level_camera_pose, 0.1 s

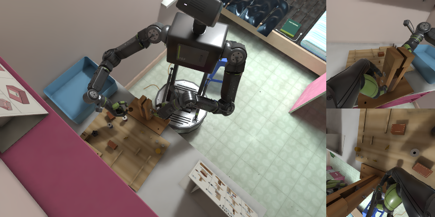R -194 1112 430, 93 24 27, -7 85 -52, 11, tips 17 26 107, 19 59 108, 7 45 64, -10 42 57, -22 41 52. L -37 1095 420, -55 74 39, 57 0 82, 15, tips 15 -25 124, 15 -68 125, 7 -43 74, -10 -40 66, -21 -39 59. Base. Camera 1261, 1 93 36, 100 -1 0
R452778358593524527493585448011t500500500i500500500m500500500r500500500l500500500 L491774355445574539557500582015t500500500i500500500m500500500r500500500l500500500 B500500500

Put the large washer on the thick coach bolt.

R455777360596518519491591459000t500502498i501494497 L491774355445574539557500582014l500500499
